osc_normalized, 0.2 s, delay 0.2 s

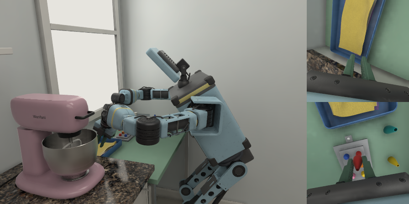R 547 -138 79, 0 0 -100, 94 -33 0, 24. L 601 197 115, 40 -15 -91, -85 31 -42, 18. Base. Camera 283 1302 609, 2 -97 -24, -100 -1 -3

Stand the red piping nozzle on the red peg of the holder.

[0.006, -0.004, -0.056, 0.000, 0.000, 0.000, 0.65, 0.000, 0.000, 0.000, 0.000, 0.000, 0.000, 0.68, 0.000, 0.000, 0.000]
